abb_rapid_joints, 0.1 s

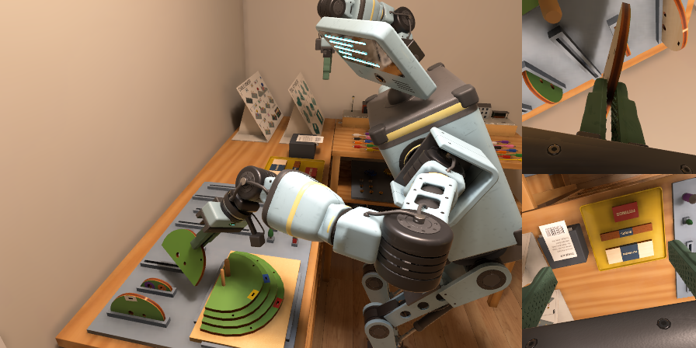R joints 26 142 42 105 149 -98 42, 352 -251 395, 0 0 -100, 0 100 0, 110. L joints 145 77 -112 112 64 -60 4, 580 446 143, 66 10 -74, 43 76 49, 7. Torso joints 354. Base. Camera 288 1016 635, 21 -86 -46, -97 -23 -2
T_ROB_R: MoveAbsJ [26.1,141.9,41.7,104.9,148.9,-97.7,42.2], vmax, fine, tool0;
T_ROB_R: g_MoveTo 110.0;
T_ROB_L: MoveAbsJ [145.2,77.3,-112.2,112.0,64.0,-59.9,4.5], vmax, fine, tool0;
T_ROB_L: g_MoveTo 6.7;
Set_torso [353.8];
Set_base [0.0,0.0,0.0];

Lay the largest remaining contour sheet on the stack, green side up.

T_ROB_L: MoveAbsJ [145.1,83.9,-112.0,117.5,58.9,-55.6,-2.3], vmax, fine, tool0;
T_ROB_L: g_MoveTo 0.5;
Set_base [0.1,0.1,0.0];
